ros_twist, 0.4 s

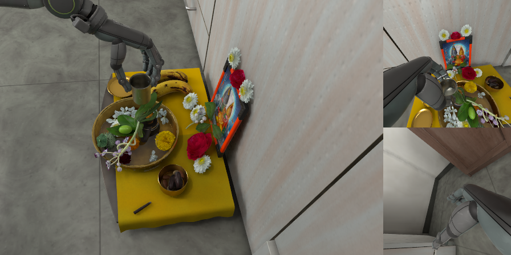R 449 -466 335, 98 13 -12, 9 -94 -34, 114, tips 18 -13 147, 25 124 148, 5 125 149, -15 125 145, -33 123 122. L 517 557 234, 11 -39 -91, -98 -21 -2, 44, tips 18 -25 148, 25 -87 149, 4 -86 149, -15 -82 145, -32 -84 130. Camera 502 21 803, 17 56 -81, 98 -17 9

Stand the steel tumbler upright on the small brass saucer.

right_twist: {linear: {x: 0.000, y: 0.000, z: 0.000}, angular: {x: 0.00, y: 0.00, z: 0.00}}
right_gripper: {position: 0.114}
right_thumb: {thumb_x: 0.000, thumb_y: 0.000, thumb_z: 0.000}
right_index: {index_x: 0.000, index_y: 0.000, index_z: 0.000}
right_middle: {middle_x: 0.000, middle_y: 0.000, middle_z: 0.000}
right_ring: {ring_x: 0.000, ring_y: 0.000, ring_z: 0.000}
right_little: {little_x: 0.000, little_y: 0.000, little_z: 0.000}
left_twist: {linear: {x: -0.051, y: 0.133, z: -0.027}, angular: {x: -0.04, y: 0.03, z: 0.71}}
left_gripper: {position: 0.029}
left_thumb: {thumb_x: 0.000, thumb_y: 0.000, thumb_z: 0.000}
left_index: {index_x: 0.000, index_y: 0.000, index_z: 0.000}
left_middle: {middle_x: 0.000, middle_y: 0.000, middle_z: 0.000}
left_ring: {ring_x: 0.000, ring_y: 0.000, ring_z: 0.000}
left_little: {little_x: 0.000, little_y: 0.000, little_z: 0.000}
